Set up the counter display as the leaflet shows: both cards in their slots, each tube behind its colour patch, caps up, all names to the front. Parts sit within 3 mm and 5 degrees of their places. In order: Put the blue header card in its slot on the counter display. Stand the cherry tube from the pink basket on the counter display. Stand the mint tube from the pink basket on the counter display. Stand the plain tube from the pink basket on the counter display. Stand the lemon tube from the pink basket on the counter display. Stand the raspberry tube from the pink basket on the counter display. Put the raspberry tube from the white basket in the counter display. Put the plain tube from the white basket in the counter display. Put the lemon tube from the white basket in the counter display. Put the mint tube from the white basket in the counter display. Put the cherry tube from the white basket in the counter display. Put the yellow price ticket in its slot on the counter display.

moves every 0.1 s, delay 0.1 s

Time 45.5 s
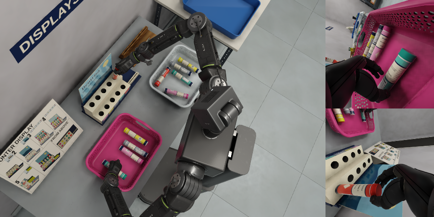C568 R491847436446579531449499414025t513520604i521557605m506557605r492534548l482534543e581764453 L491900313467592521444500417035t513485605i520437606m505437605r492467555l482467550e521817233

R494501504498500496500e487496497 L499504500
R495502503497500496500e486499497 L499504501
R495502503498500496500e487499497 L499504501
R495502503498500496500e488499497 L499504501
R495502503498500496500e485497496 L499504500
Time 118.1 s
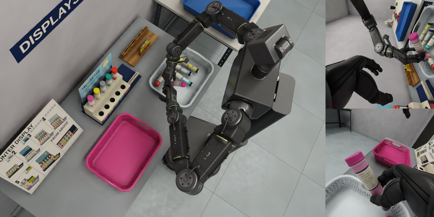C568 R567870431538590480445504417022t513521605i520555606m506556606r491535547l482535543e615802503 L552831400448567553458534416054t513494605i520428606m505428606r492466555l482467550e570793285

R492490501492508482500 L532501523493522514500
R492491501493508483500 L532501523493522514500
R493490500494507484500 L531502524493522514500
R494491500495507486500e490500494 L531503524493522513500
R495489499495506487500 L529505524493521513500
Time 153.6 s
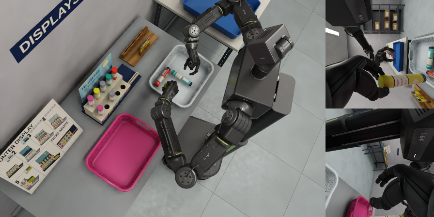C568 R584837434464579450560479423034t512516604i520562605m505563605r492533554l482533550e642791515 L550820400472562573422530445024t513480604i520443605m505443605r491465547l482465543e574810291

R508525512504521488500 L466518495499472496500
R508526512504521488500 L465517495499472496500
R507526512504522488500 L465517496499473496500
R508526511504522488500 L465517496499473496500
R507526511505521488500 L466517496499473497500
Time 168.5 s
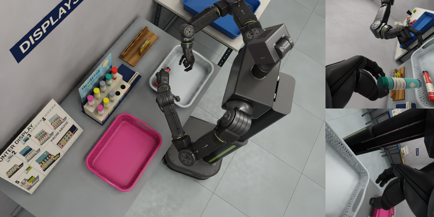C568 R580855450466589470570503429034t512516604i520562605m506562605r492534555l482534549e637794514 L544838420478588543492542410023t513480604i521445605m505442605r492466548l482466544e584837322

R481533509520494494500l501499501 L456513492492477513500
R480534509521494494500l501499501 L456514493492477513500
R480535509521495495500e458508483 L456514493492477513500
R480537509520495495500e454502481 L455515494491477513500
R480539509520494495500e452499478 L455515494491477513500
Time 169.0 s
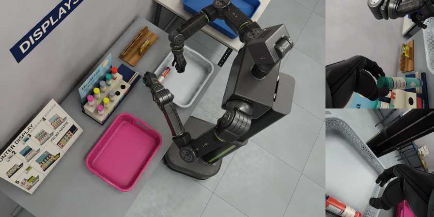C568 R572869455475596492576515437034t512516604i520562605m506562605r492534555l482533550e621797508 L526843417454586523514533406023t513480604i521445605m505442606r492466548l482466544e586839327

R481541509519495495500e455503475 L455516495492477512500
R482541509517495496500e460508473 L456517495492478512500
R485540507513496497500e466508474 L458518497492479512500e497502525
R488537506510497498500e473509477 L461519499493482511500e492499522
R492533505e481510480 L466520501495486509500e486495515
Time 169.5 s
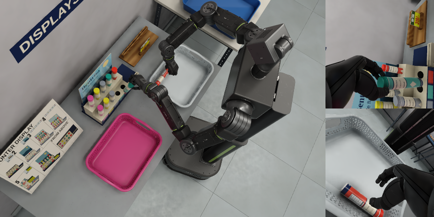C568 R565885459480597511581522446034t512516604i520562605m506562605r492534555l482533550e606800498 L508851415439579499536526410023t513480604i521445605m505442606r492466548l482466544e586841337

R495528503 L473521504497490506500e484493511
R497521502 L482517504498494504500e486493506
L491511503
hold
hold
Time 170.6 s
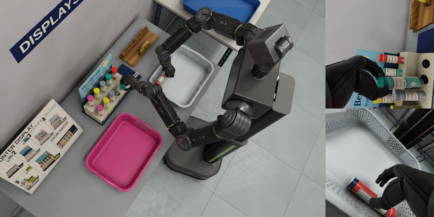C568 R563894460480597513581524447034t512516604i520562605m506562605r492534555l482533550e603803494 L500857416435576491542525413023t513480604i521445605m505442606r492466548l482466544e581838339

R500506500501499501500 L502503501501505498500
R499506500 L502504500501504498500
R499507501 L502505500
R499507500 L502503499500501499500
R500507500 L503501499499501498500
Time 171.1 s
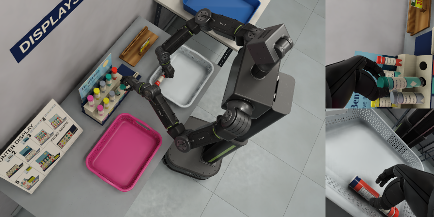C568 R563897460480597514582525448034t512516604i520562605m506562605r492534555l482533550e603805492 L500859416437577495538525411023t513480604i521445605m505442606r492466548l482466544e580838338

R500507500 L502499499498500496500
R500506500 L501498500497500495500
R500505500 L498499501496500495500
R499504501 L496499503496500495500
R500504500 L494499503496500495500
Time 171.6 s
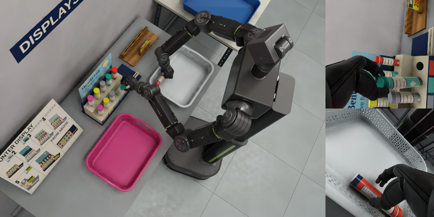C568 R562899461480597514582525448034t512516604i520562605m506562605r492534555l482533550e602806491 L500859416441580493539520410023t513480604i521445605m505442606r492466548l482466544e577836339

R500503500 L494499504497500495500
R500503500 L494499504497500495500
R500503500 L494500504497500495500
R500503500 L494500504497500495500
R501503500 L495501504497500496500
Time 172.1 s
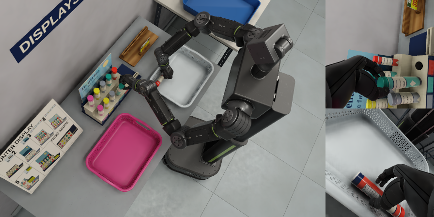C568 R562901461480597514582525448034t512516604i520562605m506562605r492534555l482533550e602807490 L498860418447584489540513409023t513480604i521445605m505442606r492466548l482466544e573834342

R500504500 L495501504497500496500
R500504500 L495501504497500496500e487490507
R500504500 L494501503498500496500e485489506
R500504500 L494502503498500496500i498508497m500512495r500499499l500499499e485488505
R500504500t500499500 L495502503498500497500e487489505
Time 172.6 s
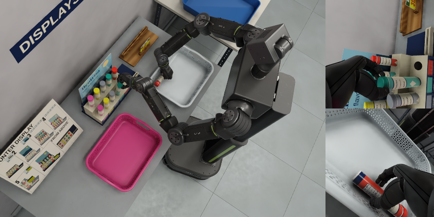C568 R562903461480597514582525448033t512517604i520562605m506562605r492534555l482533550e602808489 L495860420451586486540508409023t513480604i521445605m505442606r492466548l482466544e569830345

R500503500 L495502503498500497500
R500502500 L495502503498500497500
L496503503498500497500
Rt501498500 L496504503498500497500
L497505503498500497500
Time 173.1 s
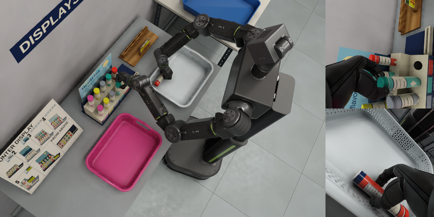C568 R561904461479597514582525448033t512517604i520562605m506562605r492534555l482533550e602809488 L493862421455588483541503409023t513480604i520445605m505442605r492465547l482465543e565827347

L497506502
L499506501
L500507500
L501507499
Rt500498501 L501507499
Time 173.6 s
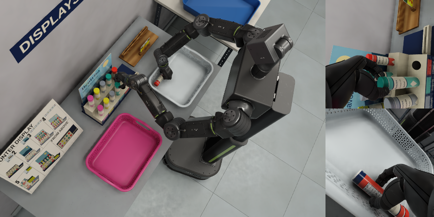C568 R561904461479597514582525448034t513516604i520562605m506562605r492534555l482533550e602809488 L492865422457589482541501409023t513480604i520445605m505442605r492465547l482465543e565827349

L501507499
L501507499
Rt499499500 L501507499
L501507499
L501507500
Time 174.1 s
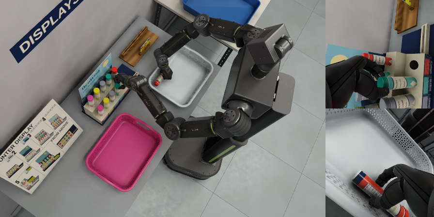C568 R561904461479597514582525448034t513515605i520562605m506562605r492534555l482533550e602809488 L492868422457589482541501409023t513480604i520445605m505442605r492465547l482465543e566827349

L501507500
L501507500
L501505499500500500500
hold
Rt499500499
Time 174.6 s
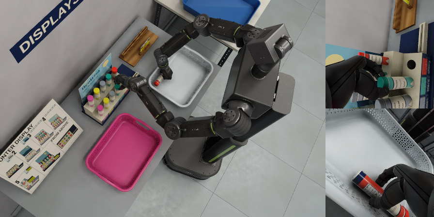C568 R561904461479597514582525448034t513516605i520562605m506562605r492534555l482533550e602809488 L492871422457589482541501409023t513480604i520445605m505442605r492465547l482465543e566827350

hold
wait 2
Rt500504501i500495500m500495500 L501499499t500488497i499504499m500508497r500499500
Rt501509501i500490500m500490500 L501498499t500498500i500501500m500501500r500499500
Rt501502500i500499500m500499500 Lt500501500i500499500m500499500r500501500
Rt501511497i499496498m499496498r500500499l500500499 L502496499t500501500i500498500m500499500r500501500
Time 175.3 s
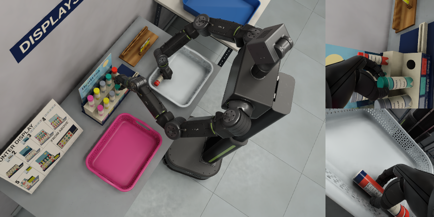C568 R561904461479597514582525448026t512519605i520557606m506557606r492534555l482533550e602809488 L492871422457589482541501409025t512481604i520445605m505441606r492464547l482465543e566827350

Rt502521493i498491497m499492496r500500497l500500498 L503489500t500501500i500498500m500498500
R501497499t502525491i498487496m499488495 L504481499t500502500i500498500m500498500
R502485498t502523492l501500498 L508472495502501499500t500507499i500493500m500493499r500500502l500501502
R502469496499500501500t502523492i499485496m500487495r500500498l501501498 L513466489505502499500t500511500i500487501m500489500r500501505
R500454490497500503500r500500498 L520464480508503498500t500510500i500487500m500490499r500501504l500500504
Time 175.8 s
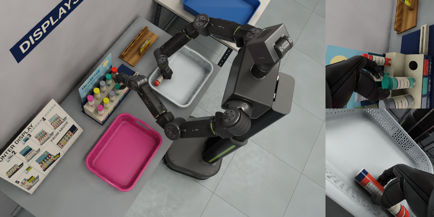C568 R561902461479597514582525448023t513522604i519558605m505557605r492534552l482533547e602807490 L493865421458589483540502409037t512486604i520438605m505436605r492465548l482466544e566828347

R497445481494500505500t502524492i499486496r500500498l500500498e506473523 L526465472511504497500m500494500l500500503
R492446469490499510500e505476519 L531469466513505497500r500500502
R487453458485499514500r500500498l500500498e505483514 L533472462515505496500r500500504l501501503
R483463451482498516500 L534475459516506496500
R480471448481498518500 L535478459516506495500l500500501
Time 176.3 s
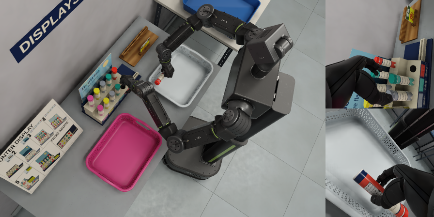C568 R558884451469595503579528446023t512521604i520557605m506557605r492534549l482534544e605799497 L504853411460592499536515408054t512494604i520428605m505427605r492466554l482467548e571831328

R479477446480498518500r500501498l500501499 L535479458517506495500l500500501
R479482445480498519500 L536481458517506495500
R479485445480498519500 L536482458517506496500
R479486445480498519500e498516489 L537483459517506496500
R479487446480498519500e497517487 L536485461517506496500
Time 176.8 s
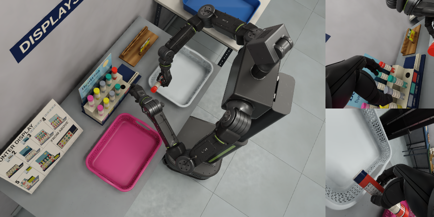C568 R550875430448583479574531440023t512521604i520557605m506557605r492535547l482535543e605803495 L517845396465591523530534411054t512495604i520428605m505427605r492466555l482467550e582828304

R479488447480499519500t503525491r499501499 L534489465516506495500
R479488450481499518500 L530495472514505496500
R481489454483499516500 L526503481512504496500
R484488459486499514500 L520511492509503497500
R487487466489499511500 L513515501
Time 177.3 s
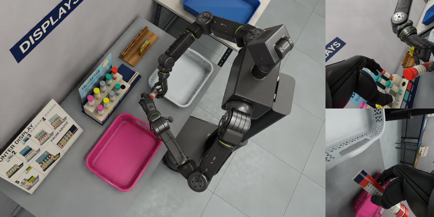C568 R541870410433562460568531434023t512521604i520557605m506557605r491536547l482535543e604810489 L529842385472586542526549417054t512495604i520428605m505427605r492466555l482467550e592820288

R491490477 L508513505
hold
hold
R501498499
hold
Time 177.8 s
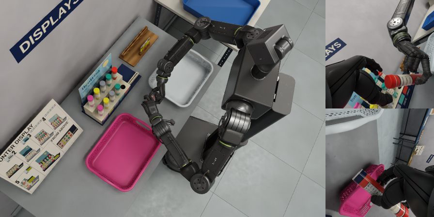C568 R538867402429554455566531432023t512521604i520557605m506557605r491536547l482535543e603813486 L531846387473585545525552418054t512495604i520428605m505427605r492466555l482467550e593821289

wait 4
R502499501 L501500501
hold
hold
L502499501
hold
hold
hold
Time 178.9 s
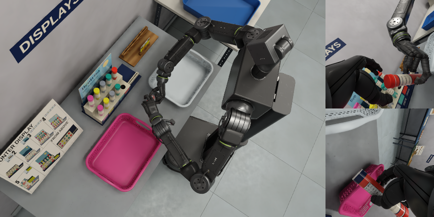C568 R538867402429554455566531432023t512521604i520557605m506557605r491536547l482535543e603813487 L532846387473585545525552418054t512495604i520428605m505427605r492466555l482467550e593821289

L504504504500497499500t500493500i500507500m500506500
L506508507500495498500t500488500i500512500m500511500
L507510509500495497500t500488500i500513500m500512500
L506508508500496498500t500489500i500512500m500512499
L504505505t500490500i500510500m500511500
L503503503499498499500t500499500i499499500m500502500
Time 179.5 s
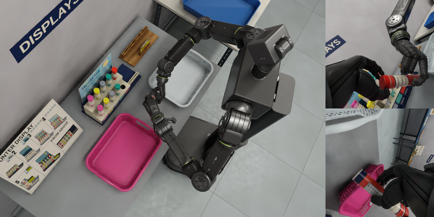C568 R538867403429554455566531432023t512521604i520557605m506557605r491536547l482535543e603813487 L533849389473586544531551420027t512482605i521443605m505442605r492466555l482467550e596826292

Lt502494498i499501499m500502498
Lt503485496i499505498m500505497r500500498l500500498
L501500500500500500500t503480494i499510497m500509496
L501499500r500500497l501500498
Lt503481495i498511498m500511497l501500498
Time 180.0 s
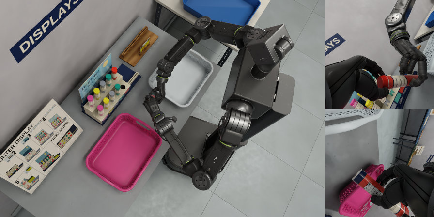C568 R538867403429554455566531432023t512521604i520557605m506557605r491536547l482535543e603813487 L533850390474586543532550420025t512480604i520443605m505442605r492466554l482467548e597826293

Lr500500498
Rt503519494i498490497m499491497 Lr500500498l500500498
Rt501507498i499497499m500497499
R502499501t500499500i500501500m500501500 Lt503480494r500500498l500500498
R502498501t500499500m500501500
R503498502t500499500i500502500m500502500 Lt502480494r499499498l500499498
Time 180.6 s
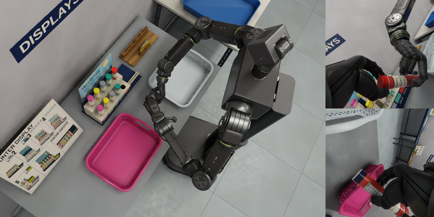C568 R538867403429554455566531432026t512519604i520558605m506558605r491536547l482535543e603813487 L533850390474586544532550420025t513481604i520443605m505443605r492467550l482467545e597826293

R506496503t500498500i500502500m500502500
R509494505t500495500i500504500m500504500r500499501l500500501 L500500501
R513491508t500496500i500503500m500503500r500498503l500499503 L493502504498499503500
R516489511t500498500m499501500r500499505e509490516 L486505510495499506500r500499499l500499499
R519487514m499500500l501499504 L480505521491497510500
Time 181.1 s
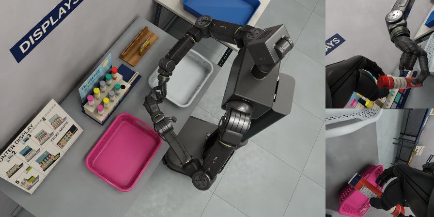C568 R541865404429554455566531432035t512515604i520562605m506563605r491534549l482534545e605811490 L532850390472586543532550419024t513480604i520444606m505443605r491466548l482466543e596828295

R521487517t501501500r500500502l501499503 L478503532487496513500
R521487521r500500502l501499503 L477499541485495515500
R521488524 L477497546484495517500
R520490526r500500502 L478496549483495518500
R519492527r500500502l500500501 L478496550483495518500
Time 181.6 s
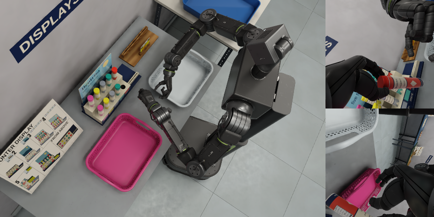C568 R548860412428554455566531432034t513516604i520563605m505562605r491534553l482532549e612807498 L522852402456586526528540413024t513480604i520443606m505443606r492465547l482465543e591838315

R517494526 L479497550483495518500
R515495525 L479499548484495518500
R513496523 L479503545486495516500
R511496521 L480507540488496514500e484496545
R510497519 L482512531491497510500e480492530
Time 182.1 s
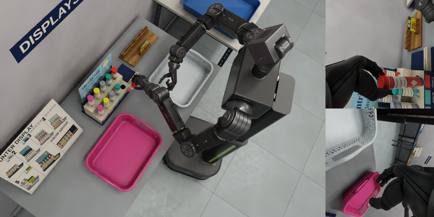C568 R554858422429553455566531432034t513516604i520563605m505562605r491534555l482532550e621804505 L513852420437578504526527407024t513480604i520443606m505443606r492465547l482465543e586840338

R509497516 L485516521e479490516
R507498511 L490513511e485493507
hold
hold
hold
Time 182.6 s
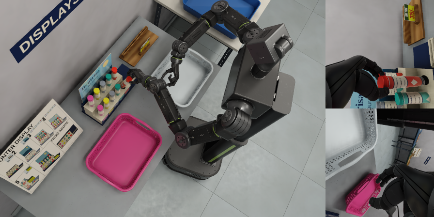C568 R556857427429553455566531432034t513516604i520563605m505562605r491534555l482532550e625803507 L507857427432573498527522406025t513480604i520443606m505443606r492465547l482465543e580838342

Lt501481495r500499499
hold
hold
hold
L500499498
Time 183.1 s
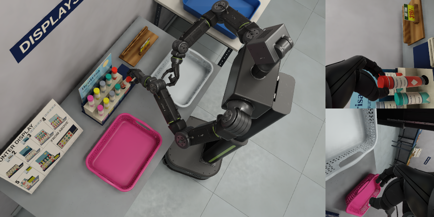C568 R556857427429553455566531432034t513516604i520563605m505562605r491534555l482532550e625803507 L507857427432573498526522406025t512481604i520444606m505443606r492464547l482465542e580838342

R500500498
hold
L501499498
hold
hold
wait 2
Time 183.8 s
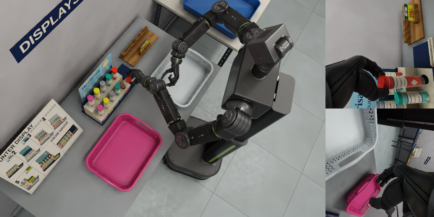C568 R556858427429553455566531432034t513516604i520563605m505562605r491534555l482532550e625803507 L507857427432573498526522406025t512481604i520444606m505443606r492464547l482465542e580838342

L500500499500501500500
L500501499501503499500
L500502499501504499500
L501503499502504498500
L501504499
L501505499501502499500
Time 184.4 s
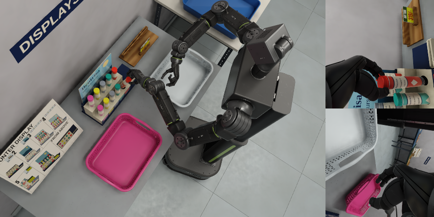C568 R556858427429553455566531432034t513516604i520563605m505562605r491534555l482532550e625803507 L507858427433574502523523406025t512481604i520444606m505443606r492464547l482465542e579837340

L502504499500501499500
L502502498499501498500
L502500498498500496500
L501498499497500495500
L498498501496500495500
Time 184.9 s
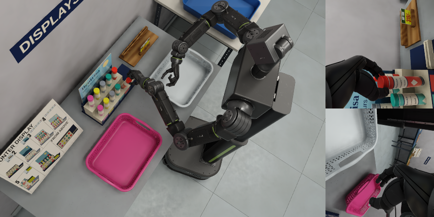C568 R556858427429553455566531432034t513516604i520563605m505562605r491534555l482532550e625803507 L507859427436577501523521405025t512481604i520444606m505443606r492464547l482465542e578837340

L496498502496500495500
L494499503496500495500
L494500504496500495500
L494500504497500495500
L494500504497500495500
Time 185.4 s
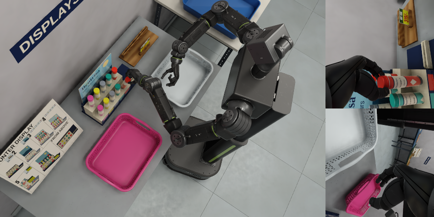C568 R556858427429553455566531432034t513516604i520563605m505562605r491534555l482532550e625803507 L505859428441581497524514404025t512481604i520444606m505443606r492464547l482465542e573834343

L494500503497500495500
L495500503497500496500
L494501503497500496500
L495501503498500496500
L494501503498500496500
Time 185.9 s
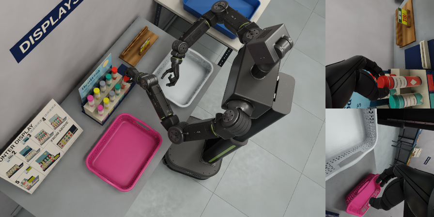C568 R556858427429553455566531432034t513516604i520563605m505562605r491534555l482532550e625803507 L503860430446584494525509404025t512481604i520444606m505443606r492464547l482465542e570831346

L495502503498500496500
L495502504498500496500
L495503503497500497500
L495503503498500497500
L495503503498500497500
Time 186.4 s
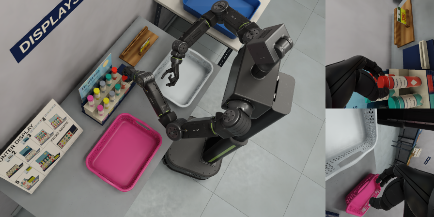C568 R556858427429553455566531432034t513516604i520563605m505562605r491534555l482532550e625803507 L500862431450586492525505403025t512481604i520444606m505443606r492464547l482465542e567829350

L496504502498500497500
L497504502498500497500
L498505501
L499506500
L500507499
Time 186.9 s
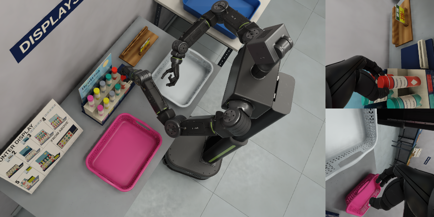C568 R556858427429553455566531432034t513516604i520563605m505562605r491534555l482532550e625803507 L499864432454588490525502403025t512481604i520444606m505443606r492464547l482465542e566827353

L501507499
R501499498 L501507499
L501507499t500481495i499510497m499510496
L501507499
L501507499
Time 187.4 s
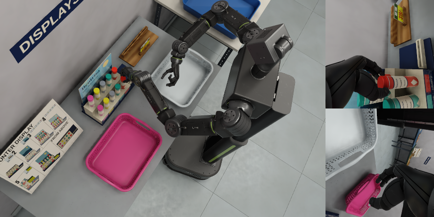C568 R556858427429553455566531432034t513516604i520563605m505562605r491534555l482532550e625803507 L499867432454588490526502403024t511481604i520444605m504443606r492464547l482465542e567828353

L501507499
L501507499
L501507499
L501507499
hold
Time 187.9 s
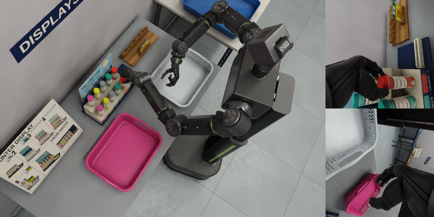C568 R556858427429553455566531432034t513516604i520563605m505562605r491534555l482532550e625803507 L499870432454588490526502403024t511481604i520444605m504443605r492464547l482465542e567828354

hold
hold
hold
Rt500503500i500497500m500496500 Lt501487497i499506498m500506497
Rt500504500i500496500m500495500 Lt500497500i500501500m500502500
Rt500504500i500496500m500495500 L501498499t500501500i500499500m500499500
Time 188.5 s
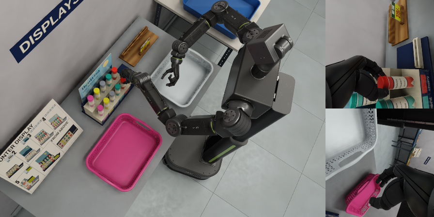C568 R556858427429553455566531432029t513518604i520560605m505559605r491534555l482532550e625803507 L499871432454588490526502403026t511482604i520444605m504443605r492464547l482465542e567828354

Rt500501500i500499500m500499500 L501496499t500501500i500499500m500499500
Rt500506499i499497500m500497499l500500499 L502488499t500501500i500498500m500498500
Rt500501500i500498500m500499500l500501500 L504478498t500502500i500497500m500498500
Rt500504499m500498499 L505467493t501506500i500492500m500493500r500500501l500501501
Rt501513497i499493498m500493498r500500498l501500498 L506461486t501505500r500502505l500502504
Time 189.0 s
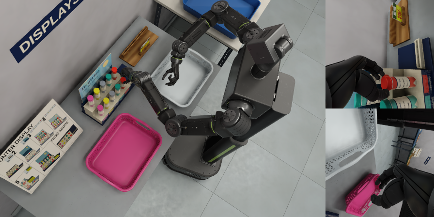C568 R556858427429553455566531432021t513522604i520557605m505556605r491534555l482533550e625803507 L500866432454588490525502403034t511485605i520439606m504438606r492464547l482465543e567828352

Rt500501500i500499500m500499500r501500500l501500500 L506465475t501503500m501495500r500501504l500501503
R499499499500501500500t499496501i500502500m500503501r500500501 L505474466t501500500r500502503l501502503
R489495500500505500500i501504501l500500501e492496499 L504484462r500501504l501501504
R476491502501511500500 L503491464
R463486504500517499500 L502495473r500499503
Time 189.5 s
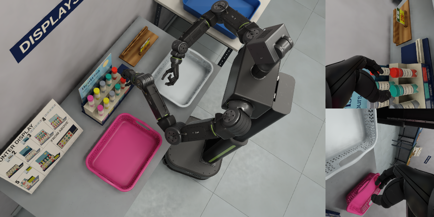C568 R553857427427554458564531429021t512523604i520557605m505556605r492534556l482533550e623802507 L501856421453588490525502403041t512488605i520434605m505434606r492467554l482468549e566829341

R455483507500521498500 Lr500500501l500500501
R452480510498524498500 Lr500500501l500500501
R453480512497525498500
R456479514495526498500
R458479516494526498500e485491496
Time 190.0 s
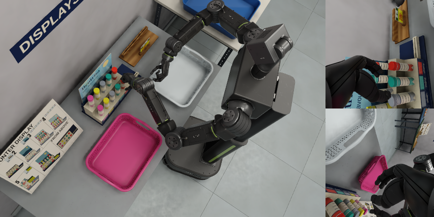C568 R535850432419555480541527413022t512522604i520557605m505557605r491534556l482533550e616799505 L501856417454588490525502403041t512488605i520434605m505434606r492466555l482467550e567829338

R462480517493526497500
R464481518492526497500
R468483520492526497500
R470484521491526497500
R474486523490525497500
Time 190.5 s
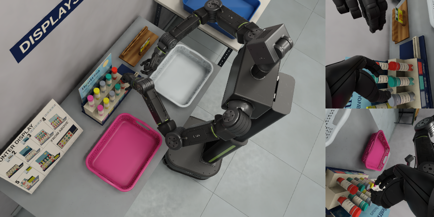C568 R521844440419559502510517402022t512522604i520557605m505557605r491534556l482533550e612798503 L501856417454588490526502403041t512488605i520434605m505434606r492466555l482467550e567829338

R476487524490525497500
R479489525489525498500
R481490526489525497500
R483492526488524497500
R485494527488524497500
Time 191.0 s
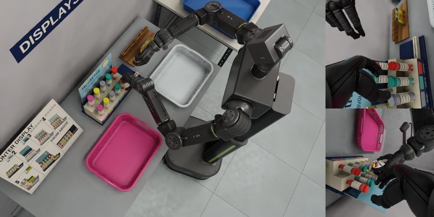C568 R512840450426564519478503403022t512522604i520557605m505557605r491534556l482533550e612801502 L501856417454588490526502403041t512488605i520434605m505434606r492466555l482467550e567829338

R486495527488524497500
R488497528488524497500
R490498529488524497500
R493500529487523498500
R495502529487523498500
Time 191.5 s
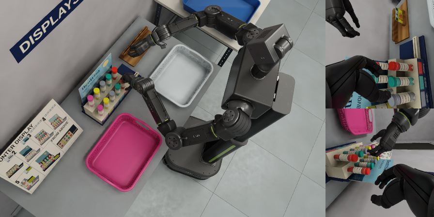C568 R507839461437572529448489415022t512522604i520557605m505557605r491534556l482533550e613806500 L501856417454588490526502403041t512488605i520434605m505434606r492466555l482467550e567829338

R496504529487523498500
R498506530487523497500
R500507530486523497500
R502509529486523497500
R503510529486523497500
